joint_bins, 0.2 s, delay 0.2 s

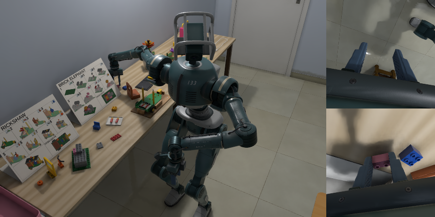R joints 98 127 -121 47 -65 79 -134, -64 -726 35, 16 20 -97, -77 64 0, 31. L joints 93 46 -104 104 89 -79 -16, 448 204 105, -1 2 -100, -96 -27 1, 50. Torso joints 378. Base. Camera 1216 755 1194, -63 -51 -59, -62 78 -2

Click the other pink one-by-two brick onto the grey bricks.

105 141 149 148 133 135 138 0 128 128 128 128 128 128 128 115 128 128 128 128
